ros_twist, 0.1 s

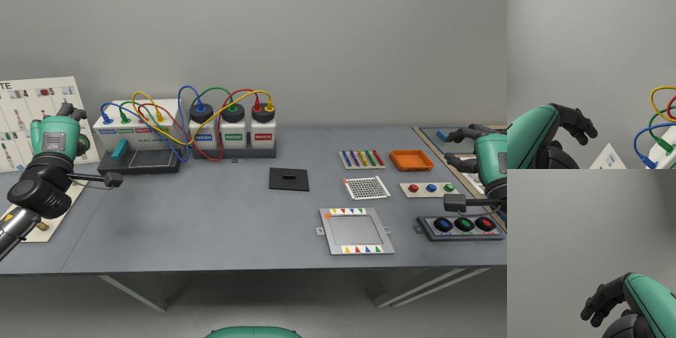R 467 -449 256, 80 -17 -57, 55 -12 82, 22, tips 15 28 124, 24 65 125, 7 65 125, -10 40 66, -21 39 60. L 527 427 254, 75 43 -51, -58 4 -82, 61, tips 15 -9 125, 24 -85 125, 6 -85 125, -10 -40 66, -21 -39 59. Base. Head 0 43. Camera 109 0 567, 68 0 -73, 0 -100 0

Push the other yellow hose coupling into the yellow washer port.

right_twist: {linear: {x: 0.000, y: 0.000, z: 0.000}, angular: {x: 0.00, y: 0.00, z: 0.00}}
right_gripper: {position: 0.022}
right_thumb: {thumb_x: 0.000, thumb_y: 0.000, thumb_z: 0.000}
right_index: {index_x: 0.000, index_y: 0.000, index_z: 0.000}
right_middle: {middle_x: 0.000, middle_y: 0.000, middle_z: 0.000}
right_ring: {ring_x: 0.000, ring_y: 0.000, ring_z: 0.000}
right_little: {little_x: 0.000, little_y: 0.000, little_z: 0.000}
left_twist: {linear: {x: -0.034, y: 0.031, z: 0.007}, angular: {x: -0.21, y: 0.00, z: 0.14}}
left_gripper: {position: 0.061}
left_thumb: {thumb_x: 0.000, thumb_y: 0.000, thumb_z: 0.000}
left_index: {index_x: 0.000, index_y: 0.000, index_z: 0.000}
left_middle: {middle_x: 0.000, middle_y: 0.000, middle_z: 0.000}
left_ring: {ring_x: 0.000, ring_y: 0.000, ring_z: 0.000}
left_little: {little_x: 0.000, little_y: 0.000, little_z: 0.000}
cmd_vel: {linear: {x: 0.000, y: 0.000}, angular: {z: 0.00}}
head: {pan: 0.00, tilt: 0.00}
